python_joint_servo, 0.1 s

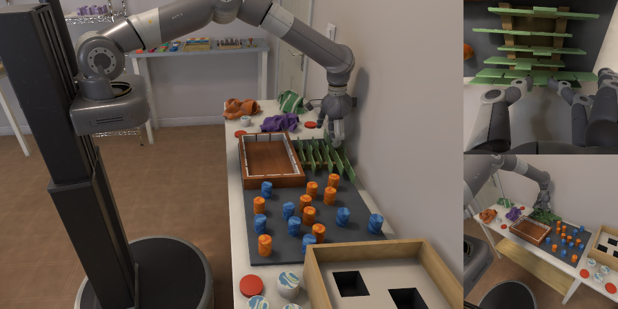R joints -10 69 -36 63 23 64 -117, 777 -99 909, 7 -2 -100, 30 95 0, 25, tips 0 -26 175, 30 112 167, 0 22 178, -30 112 167. Torso joints 865. Camera 198 -930 1453, 20 82 -53, 97 -26 -4
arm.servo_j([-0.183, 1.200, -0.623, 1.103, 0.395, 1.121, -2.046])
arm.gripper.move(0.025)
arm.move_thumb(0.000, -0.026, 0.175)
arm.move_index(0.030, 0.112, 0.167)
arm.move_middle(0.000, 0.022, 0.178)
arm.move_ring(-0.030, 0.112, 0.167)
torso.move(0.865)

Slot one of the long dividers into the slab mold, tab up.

arm.servo_j([-0.200, 1.128, -0.631, 1.152, 0.359, 1.149, -2.054])
arm.gripper.move(0.011)
arm.move_thumb(0.000, -0.018, 0.173)
arm.move_index(0.030, 0.104, 0.172)
arm.move_middle(0.000, 0.009, 0.172)
arm.move_ring(-0.030, 0.104, 0.172)
